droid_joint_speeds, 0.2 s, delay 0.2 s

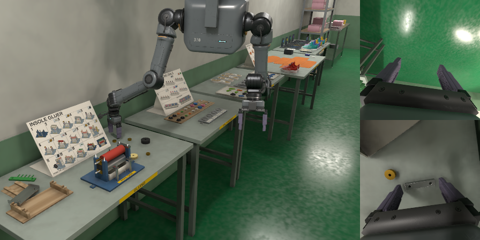R joints 21 4 103 65 41 -57 73, 99 -588 27, 0 0 -100, -54 -84 0, 94. L joints -11 6 0 126 1 -95 -1, 417 279 328, 34 8 -94, 2 100 9, 94. Torso joints 714. Base. Camera 1787 349 908, -89 -26 -38, -29 96 2

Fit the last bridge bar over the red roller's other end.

[0.00, 0.01, 0.01, -0.03, -0.02, 0.02, 0.01, 0.00, 0.00, 0.00, 0.00, 0.00, 0.00, 0.00, 0.00, 0.00, 0.000, 0.000, 0.000, 0.00]
